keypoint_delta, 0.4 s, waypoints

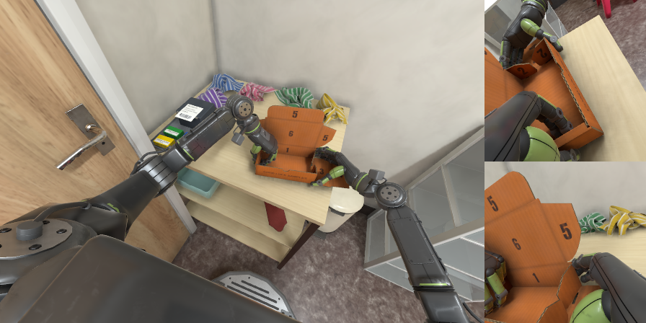R 242 503 388, -83 49 28, 21 -19 96, 96, tips 15 -20 118, 20 112 121, 4 110 123, -12 106 122, -28 106 101. L 67 520 416, -12 99 0, -98 -12 19, 7, tips 15 -29 125, 22 -49 122, 6 -53 122, -10 -43 53, -22 -42 51. Base. Camera 1335, 0 78 63, 100 0 0

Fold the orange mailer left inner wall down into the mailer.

R498502503501500498498500498t499501500i501492503m500500500r500500500l500500500 L486501477522499541510496544t501480495i500499501m500501500r500500503l501501500 B500500500
